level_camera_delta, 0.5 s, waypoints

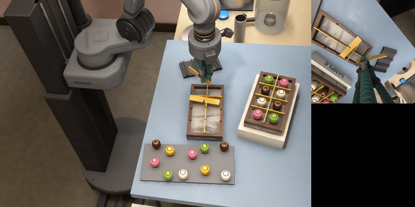R 51 1006 852, 0 100 0, -95 0 32, 8. Base. Camera 1947, -10 80 60, 99 12 0

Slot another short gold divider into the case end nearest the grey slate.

R511500392500435499493 B500500500
